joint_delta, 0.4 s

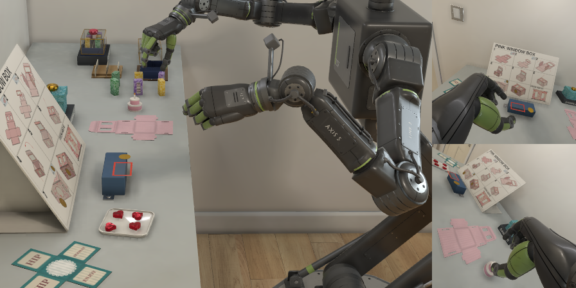R joints 71 57 -62 99 81 -48 0, 574 -200 961, 25 19 -95, 74 60 32, 35, tips 15 12 125, 15 80 126, 6 44 74, -10 40 66, -21 39 59. L joints 11 55 23 118 71 -66 55, 484 349 1039, 43 -66 -61, -89 -42 -18, 23, tips 15 -19 125, 16 -71 126, 6 -44 74, -10 -40 66, -21 -39 60. Torso joints 342. Base. Camera 570 1713 1576, -8 -91 -41, -100 8 4

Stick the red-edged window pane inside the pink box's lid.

R491500498497497509495498t500501500i500499500m500500501r500500501l500500501 L520498438466504575315487t500491500i500505500m500500501r500500499l501500500 B500500500
